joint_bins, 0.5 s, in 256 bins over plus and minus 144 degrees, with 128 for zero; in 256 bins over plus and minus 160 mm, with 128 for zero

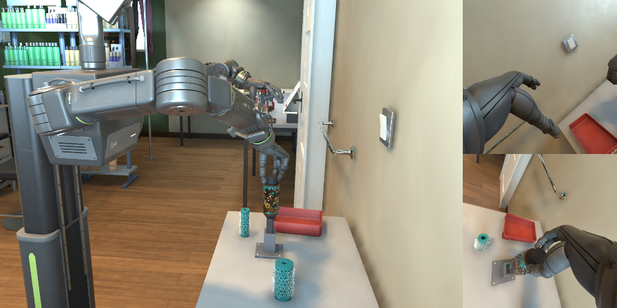R joints 104 14 -114 94 81 -37 35, 515 82 227, -1 -2 -100, 60 80 -2, 35, tips 14 16 105, 20 62 105, 5 64 106, -8 33 52, -18 33 46. L joints 97 99 -84 124 87 -38 21, 473 347 389, 39 -27 -88, -89 15 -43, 81, tips 13 11 103, 20 -89 104, 5 -89 105, -8 -34 56, -18 -33 50. Torso joints 783. Base. Camera 600 -982 573, -18 95 -25, 98 18 1

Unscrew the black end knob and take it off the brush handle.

129 117 129 125 123 100 175 84 126 132 128 127 124 128 128 123 128 128 128 131 128 128 131 128 128 128 128 128 128 128 255 128 128 128 128 128 128 128 128 128 128 128 128 128 128 128 128 128 128 128
